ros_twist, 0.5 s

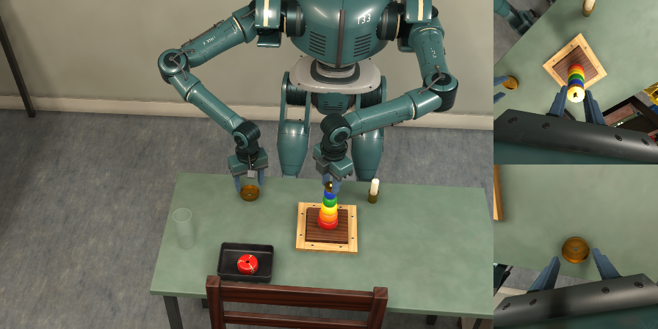R 392 -247 50, 0 0 -100, 45 -89 0, 62. L 507 -7 193, 0 0 -100, 76 65 0, 30. Base. Camera 1668 -62 1464, -69 -10 -72, -11 99 -3

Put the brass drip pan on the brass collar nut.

right_twist: {linear: {x: 0.000, y: 0.000, z: 0.000}, angular: {x: 0.00, y: 0.00, z: 0.00}}
right_gripper: {position: 0.062}
left_twist: {linear: {x: 0.001, y: -0.001, z: -0.002}, angular: {x: -0.02, y: -0.02, z: 1.64}}
left_gripper: {position: 0.045}
cmd_vel: {linear: {x: 0.000, y: 0.000}, angular: {z: 0.000}}
